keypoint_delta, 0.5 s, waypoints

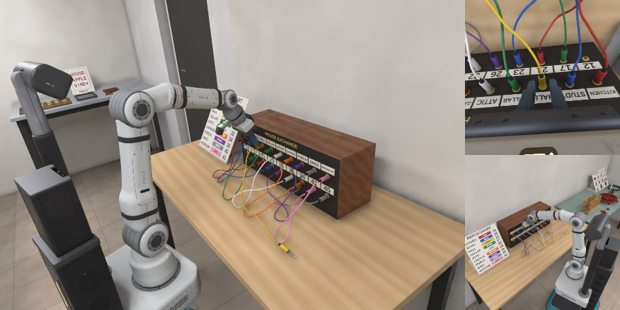R 33 502 1160, 40 88 25, -53 0 85, 24. Base. Camera 682, -5 43 90, 99 11 0

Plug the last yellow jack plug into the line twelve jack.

R467486433504498475520498483 B500500500
